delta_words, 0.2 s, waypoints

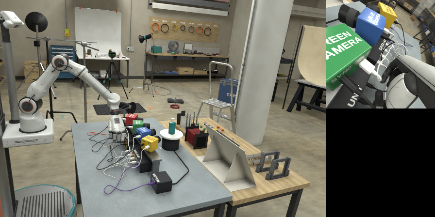R -241 773 1551, 0 98 20, 32 19 -93, 11, tips 25 43 154, 25 89 156, 9 61 105, -14 57 93, -30 55 85. Base. Camera 836, 2 31 95, 100 -8 0

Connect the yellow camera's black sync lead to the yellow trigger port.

R left 16 up 15 near 5 tipleft 1 close 2t500502500i500499500m500500500r500500500l500500500 B500500500
